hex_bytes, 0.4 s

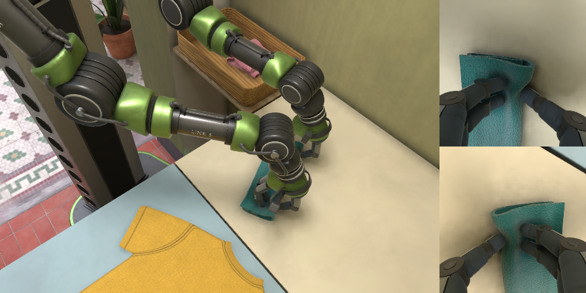R 123 754 408, -19 98 9, -89 -21 41, 17, tips 0 -18 146, 12 17 147, -12 17 147. L 192 755 558, -19 98 9, 88 21 -42, 17, tips 0 18 145, 12 -16 146, -12 -16 147. Base. Camera 776, 0 79 61, 100 0 0

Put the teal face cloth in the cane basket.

805843821800800800FFF8007F57FC8007BF7F98007B87F880A7BE820800800800FFF8007CF80280083A8068008497FC800800800
